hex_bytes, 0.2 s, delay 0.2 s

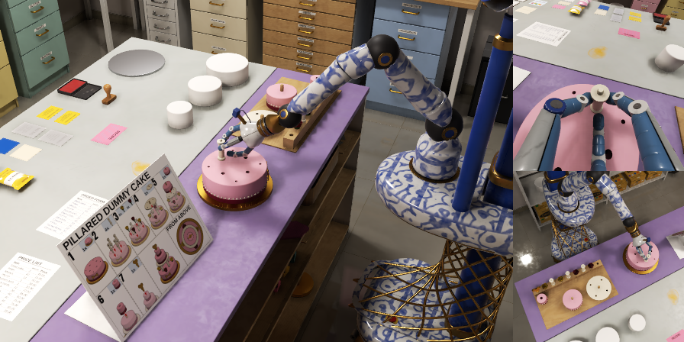R -97 1107 1591, -79 58 19, 44 33 84, 26, tips 0 -16 147, 14 10 149, -25 15 146. Base. Camera 1245, 0 60 80, 100 0 0

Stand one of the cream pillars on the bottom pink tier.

800800800800800800BAC8007A780582E812801800800800800800800
